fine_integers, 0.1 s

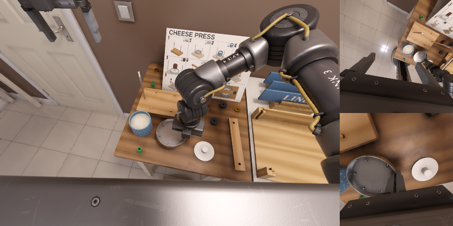R 363 -60 58, 0 -1 -100, -24 -97 1, 3. L 482 258 417, 0 0 -100, 0 -100 0, 110. Base. Camera 119 2 640, 52 1 -85, 2 -100 0
36343,-6037,5840,31117,-3837,-17,321,48184,25821,41669,31416,-2,-12,11000,0,0,0

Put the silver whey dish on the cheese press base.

38327,-4583,10927,30451,-7468,-31,0,48144,25826,41681,31417,-2,-3,11000,8,0,-4
